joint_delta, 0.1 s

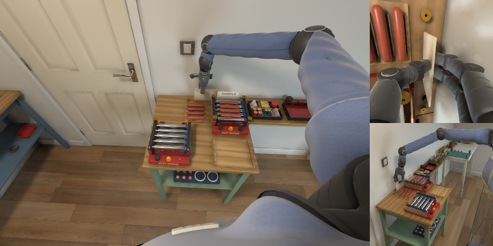R joints 83 43 -102 74 -63 -13 142, 943 -439 114, 23 -10 -97, 90 -36 25, 0, tips 0 -11 176, 15 10 178, -15 10 177. Torso joints 879. Base. Head -19 51. Camera 131 -33 869, 59 -20 -78, -33 -94 0

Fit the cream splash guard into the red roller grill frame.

R518514497532495519429501t500523488i500482491m500484493 T501 B500500500
